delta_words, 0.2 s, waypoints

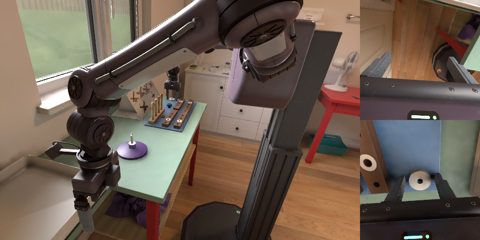R -22 547 1421, 0 100 0, -97 0 25, 57. L -157 412 350, 0 100 0, 16 0 99, 110. Base. Camera 568, 3 45 89, 100 -7 0

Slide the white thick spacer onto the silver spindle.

R away 1 close 40 L right 0 tipaway 0
